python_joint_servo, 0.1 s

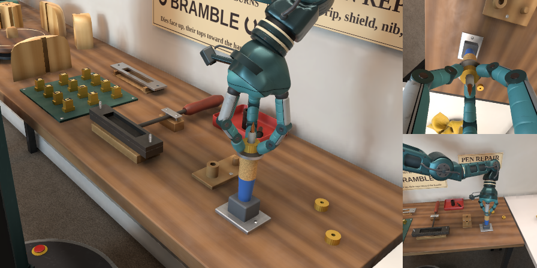R joints 9 53 30 -30 -110 -51, 568 -127 152, 0 0 -100, 78 62 0, 23, tips 0 -20 153, 17 10 151, -17 10 152. Torso joints 771. Base. Camera 622 -767 507, -18 86 -48, 97 23 5
arm.servo_j([0.152, 0.928, 0.526, -0.524, -1.927, -0.888])
arm.gripper.move(0.023)
arm.move_thumb(0.000, -0.020, 0.153)
arm.move_index(0.017, 0.010, 0.151)
arm.move_middle(-0.017, 0.010, 0.152)
torso.move(0.771)
base.move(0.000, 0.000, 0.000)

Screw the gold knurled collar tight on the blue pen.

arm.servo_j([0.146, 0.898, 0.591, -0.554, -1.930, -0.958])
arm.gripper.move(0.010)
arm.move_thumb(0.000, -0.021, 0.153)
arm.move_index(0.018, 0.010, 0.151)
arm.move_middle(-0.018, 0.010, 0.152)
